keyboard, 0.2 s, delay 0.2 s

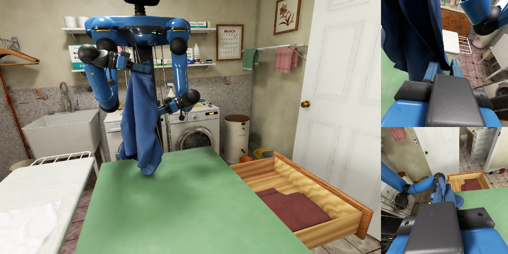R -187 24 860, 89 30 34, 35 0 -94, 9. L -198 238 919, -91 31 -27, -29 0 96, 33. Base. Camera 697, -1 32 95, 100 4 0

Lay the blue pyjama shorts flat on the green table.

R> x5 L> x7
